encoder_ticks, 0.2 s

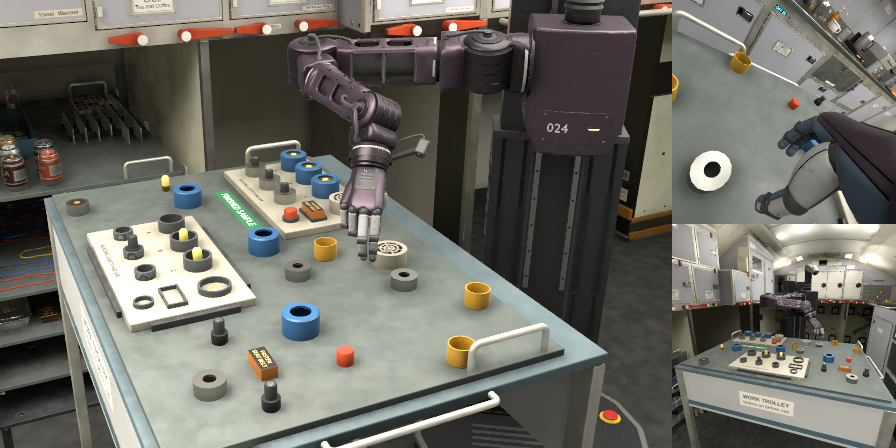R joints 75 88 -82 126 58 -59 50, 427 -324 888, 0 0 -100, 100 -4 0, 53, tips 13 7 105, 20 72 106, 6 71 105, -9 34 55, -18 33 50. Torso joints 586. Base. Camera 1577 -205 1438, -90 -14 -41, -15 99 0
2906,3051,1116,3486,2708,1382,2617,53,13,7,105,20,72,106,6,71,105,-9,34,55,-18,33,50,586,0,0,2048

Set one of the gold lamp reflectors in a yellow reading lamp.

2905,2968,1113,3512,2682,1361,2632,53,13,7,105,20,72,106,6,72,106,-9,34,55,-18,33,49,586,0,0,2048
